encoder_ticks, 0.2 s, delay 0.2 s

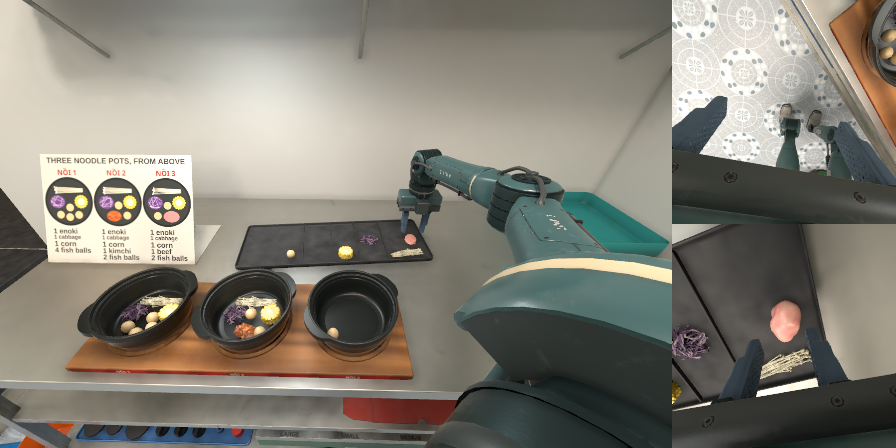R joints 73 64 -80 41 -90 80 15, 466 -634 59, 1 0 -100, -62 -78 -1, 44. L joints 105 47 -94 87 -80 97 -139, 508 259 242, 0 0 -100, 0 -100 0, 110. Torso joints 380. Base. Head -38 35. Camera 99 -54 525, 65 -51 -57, -62 -79 0
2880,2774,1139,2513,1019,2963,2218,44,3238,2577,976,3043,1135,3150,468,110,380,0,0,2048,1615,2445

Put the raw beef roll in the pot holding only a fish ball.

2830,2695,1146,2364,1040,2906,2173,44,3238,2576,976,3042,1135,3150,468,110,380,0,0,2048,1615,2445
